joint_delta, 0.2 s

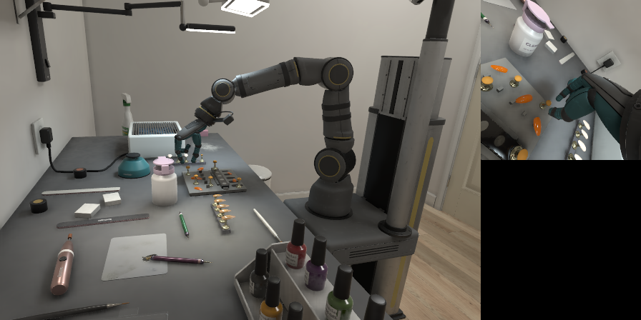R joints 51 1 38 106 17 38 -28, 500 -57 803, 0 0 -100, 100 9 0, 9, tips 13 24 105, 13 54 106, 6 36 62. Torso joints 269. Base. Camera 611 813 1093, -28 -91 -31, -96 28 4

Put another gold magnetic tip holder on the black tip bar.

R494499504511496488510501t500500500i500500500m500500499 B500500500
